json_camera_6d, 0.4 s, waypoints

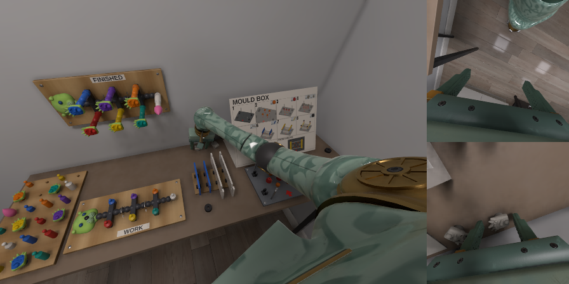R -71 22 778, -18 57 80, -97 3 -24, 61. L -463 452 181, 0 70 71, 47 63 -62, 110. Base. Head -36 44. Camera 580, 0 -72 -70
{"right": {"position": [-0.071, 0.022, 0.778], "rotation": [0.160, 0.821, -0.547, -0.970, 0.028, -0.242], "gripper": 0.061}, "left": {"position": [-0.463, 0.452, 0.181], "rotation": [0.882, -0.338, 0.327, 0.470, 0.628, -0.620], "gripper": 0.110}, "base": [0.000, 0.000, 0.000], "head": [-0.625, 0.772]}

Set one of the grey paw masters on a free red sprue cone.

{"right": {"position": [-0.070, 0.018, 0.773], "rotation": [0.170, 0.819, -0.547, -0.969, 0.037, -0.244], "gripper": 0.034}, "left": {"position": [-0.463, 0.452, 0.181], "rotation": [0.882, -0.338, 0.327, 0.470, 0.628, -0.620], "gripper": 0.110}, "base": [0.000, 0.000, 0.000], "head": [-0.625, 0.772]}
